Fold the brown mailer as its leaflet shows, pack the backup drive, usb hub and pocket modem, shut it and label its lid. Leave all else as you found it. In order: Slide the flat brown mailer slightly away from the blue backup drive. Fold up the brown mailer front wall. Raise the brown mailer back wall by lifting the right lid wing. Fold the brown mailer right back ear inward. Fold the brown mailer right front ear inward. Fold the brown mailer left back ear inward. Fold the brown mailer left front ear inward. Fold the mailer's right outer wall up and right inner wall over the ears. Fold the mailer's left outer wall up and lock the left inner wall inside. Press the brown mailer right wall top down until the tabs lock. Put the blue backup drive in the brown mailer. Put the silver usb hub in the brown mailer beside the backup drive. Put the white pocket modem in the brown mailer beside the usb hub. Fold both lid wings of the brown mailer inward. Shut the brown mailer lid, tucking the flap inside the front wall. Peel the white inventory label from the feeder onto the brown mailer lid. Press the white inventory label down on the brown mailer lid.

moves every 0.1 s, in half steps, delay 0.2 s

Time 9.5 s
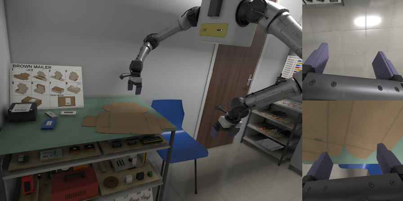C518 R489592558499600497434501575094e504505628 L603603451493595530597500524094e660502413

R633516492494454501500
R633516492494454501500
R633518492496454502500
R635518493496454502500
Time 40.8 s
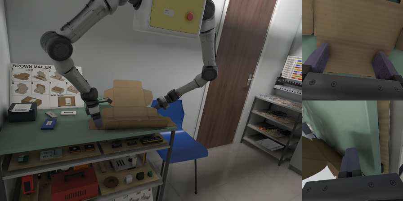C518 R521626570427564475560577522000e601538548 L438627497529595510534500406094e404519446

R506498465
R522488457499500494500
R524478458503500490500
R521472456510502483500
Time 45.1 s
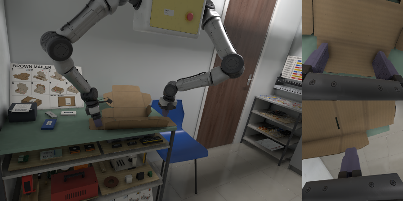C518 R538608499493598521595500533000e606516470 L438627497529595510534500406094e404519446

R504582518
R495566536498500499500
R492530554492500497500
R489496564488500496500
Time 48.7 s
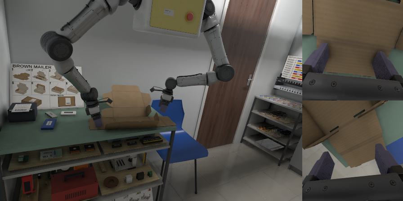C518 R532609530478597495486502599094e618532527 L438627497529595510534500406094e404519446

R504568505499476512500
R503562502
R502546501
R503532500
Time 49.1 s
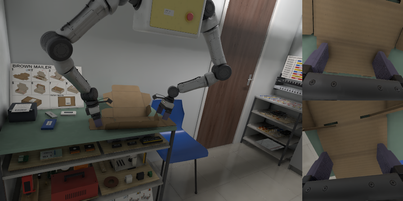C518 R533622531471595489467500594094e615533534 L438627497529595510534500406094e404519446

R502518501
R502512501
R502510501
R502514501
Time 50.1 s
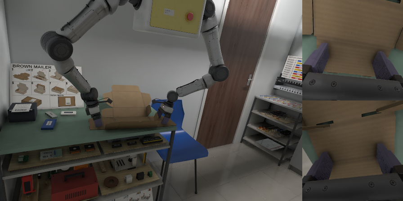C518 R533627530471595490467500594094e613535534 L438627497528595510534500406094e404519446

L498450513494486491460
L489428524486474485460e472468491
L484448538480460477460
L482478547473450472460
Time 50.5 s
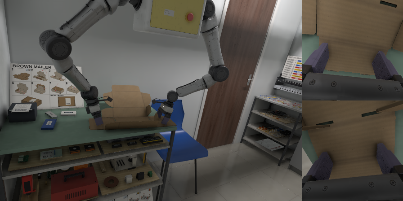C518 R533627530471595490467500594094e613535534 L437619500533594509543494410080e400515445

L481496556472444471460
L480498557471444468460
L479500554471444468500
L479498554471444468470
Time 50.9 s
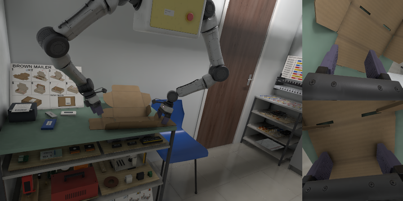C518 R533627530471595490467500594094e613535534 L434616509546589507566471431049e400518451

L481500556470446470500
L480500557472446471482
L479500559472444471500
L478500556472444471492
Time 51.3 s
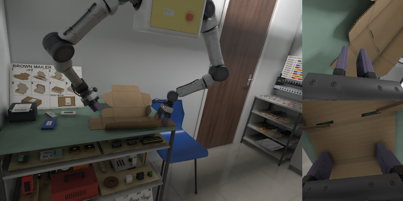C518 R533627530471595490467500594094e613535534 L429616522563577512576441475008e403523458

L483508560473446470500
L493522560475452474500
L513540550483470482500
L529550534493488492500
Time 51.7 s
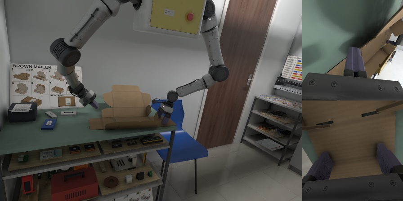C518 R533627530471595490467500594094e613535534 L426617533571567522566426512000e408530468

L543542520498496499500
L544524508
L532508487500500503500
L520500467
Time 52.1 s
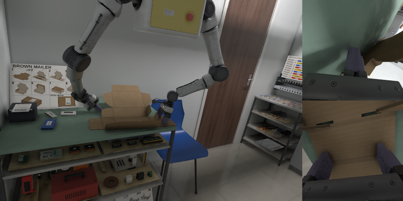C518 R533627530471595490467500594094e612535534 L433625539573564526560423522000e416535475

L510488453498500506500
L510478453497500510500
L514472448498498519500e467464428
L519474447500496527500e465458426
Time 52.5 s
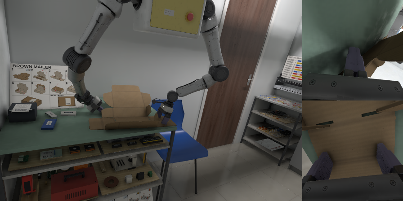C518 R533627530471595490467500594094e613535534 L437624533571566525562425522000e414533465

L526476445502494534500e469458427
L534480448504494538500e483464432
L538484456502494537500e506478442
L541490468501494536500e539500444
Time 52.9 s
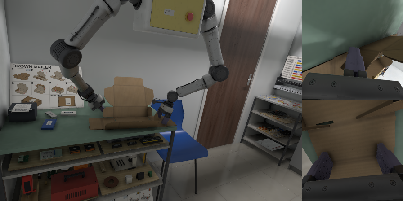C518 R533627530471595490467500594094e613535534 L443619521551581528578442525000e408524450

L547496478498496536500e575520443
L556500482492496537500
L558504493491494538500
L560508507492494537500
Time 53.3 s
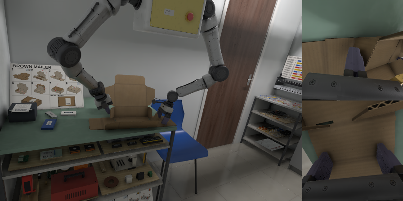C518 R533627530471595490467500594094e612535534 L451617516532590529588461527000e421527439

L556512522495496534500
L548514539497496530500
L532516551498496526500
L517516555497498520500
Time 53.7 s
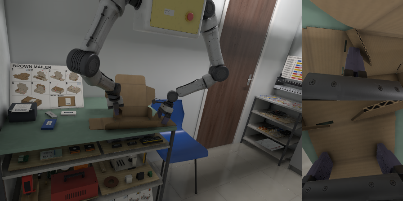C518 R533627530471595490467500594094e612535534 L463619518508596526594484531000e443534439

L505512546496500512500
L501504526498500506500
hold
hold
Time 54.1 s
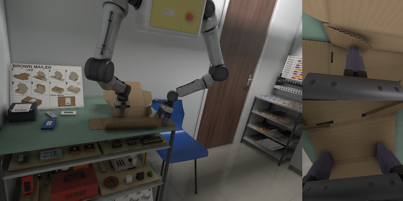C518 R533627530471595490467500594094e612535534 L467621528496597524594496533000e450539446

hold
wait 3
L496502499
hold
L497502500
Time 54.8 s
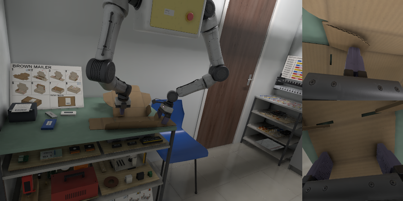C518 R533627530471595490467500594094e612535534 L467621528495597524594497533000e451539446

hold
hold
L498454473490500500500
L496412442481500498500
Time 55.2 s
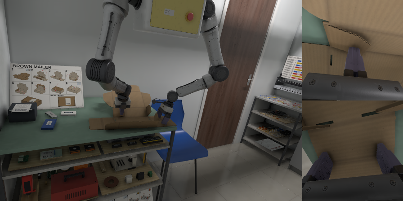C518 R533627530471595490467500594094e612535534 L466621528495597524594497533000e450539446

L489410407483500500500
L487438390490500500500e467444410
L486462375e465430404
L486478372e467422403
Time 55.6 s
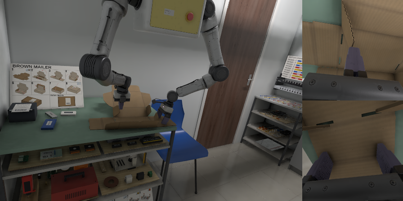C518 R533627530471595490467500594094e612535534 L465606512496599514594499533000e446531432

L489498367505500504500e479418407
L493516370509500504500
L496528372512500504500
L495538384510500503500
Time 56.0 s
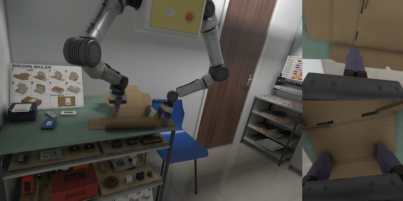C518 R533627530471595490467500594094e613535534 L463604485494598517594500533000e441515413

L493560422508500503500
L489578472
L486580512
L482566531496500499500
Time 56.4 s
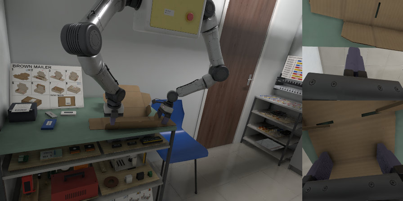C518 R533627530471595490467500594094e613535534 L462616469492597523594500534000e446510408

L474530548492500497500
L467494558488500496500e442524541
L473478562485500496500e442522541
L486480569484500495500e460528547
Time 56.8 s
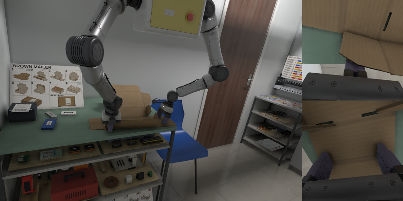C518 R533627530471595490467500594094e612535534 L457624477494598518594500534000e441518417

L506486572485500494500e483538550
L522492571485500494500
L541498563485500494500
L551498553486500495500
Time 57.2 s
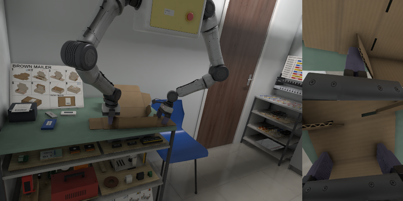C518 R533627530471595490467500594094e613535534 L459621493498600506594500534000e436526426

L563498529491500496500
L570498507494500498500
L572502481
L563506469
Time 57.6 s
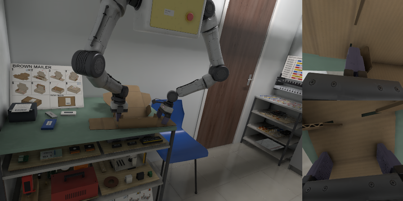C518 R533627530471595490467500594094e613535534 L470620498500600500594500534000e444532433

L538506476
L514502491
hold
L496496502
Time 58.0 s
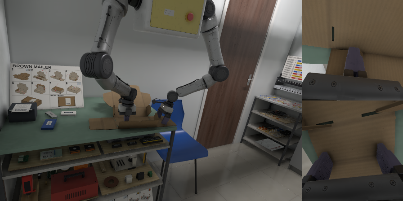C518 R533627530471595490467500594094e613535534 L479621494500600500594500534000e450532431

L482484521
L466464545
L457434550
L457410538500502500510e454490498
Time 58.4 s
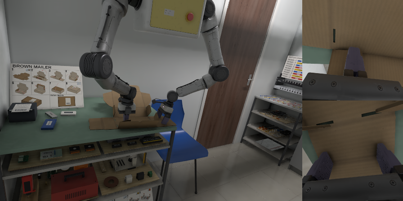C518 R533627530471595490467500594094e613535534 L476618499500600500594500534000e448532432

L458404526498516499509
L462416524497532498523
L474450518497548498500
L483480512495560496531
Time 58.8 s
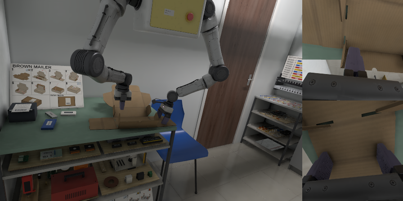C518 R533627530471595490467500594094e613535534 L467598506501600499598499519010e437530433

L487496510494566498500
L486498509494568498540
L487498508494566495533
L486498509494566495538
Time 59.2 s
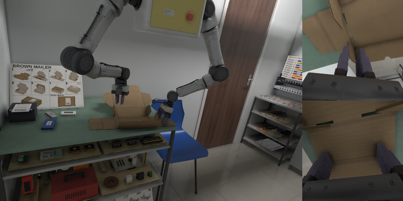C518 R533627530471595490467500594094e612535534 L465597508501600495598498479027e425530441

L487498510495566496500
L487498510495566496534
L486498509495566496500
L486498509494566495531
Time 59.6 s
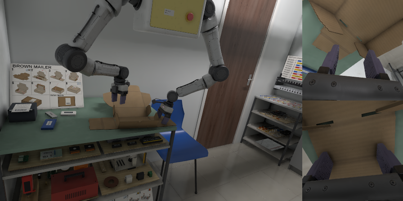C518 R533627530471595490467500594094e613535534 L462596510501600491577494436063e416529449

L486498509492566497500
L487498510495562496500
L491498506497540498500
hold
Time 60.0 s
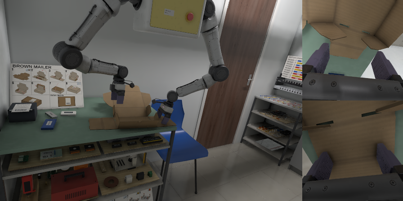C518 R533627530471595490467500594094e612535534 L459596512498599487536488407094e409528458

hold
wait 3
L502498501
hold
hold
